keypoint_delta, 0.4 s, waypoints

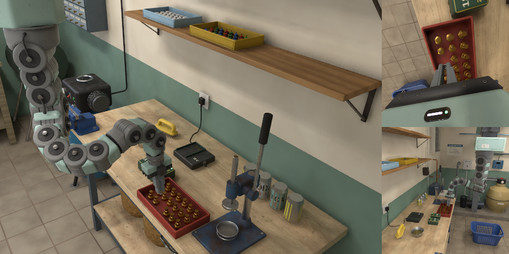R -96 915 1119, 9 99 6, 80 -11 60, 10. Base. Camera 1906, 2 49 87, 100 -3 0

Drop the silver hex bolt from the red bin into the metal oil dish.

R500465504504498507489501496 B500500500
